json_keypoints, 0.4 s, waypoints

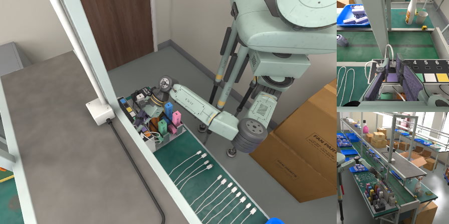R 428 -603 220, 47 -55 -69, -76 -65 0, 15. Base. Camera 831 -431 928, -57 -4 -82, -8 100 0
{"arm": {"points": [372.3, -537.4, 303.0, 441.7, -591.7, 219.7, 415.2, -614.3, 219.7]}, "base": [0.0, 0.0, 0.000]}

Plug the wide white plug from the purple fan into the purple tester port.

{"arm": {"points": [370.5, -534.2, 295.5, 435.0, -594.8, 213.9, 420.1, -608.2, 214.5]}, "base": [0.6, -0.2, 0.000]}
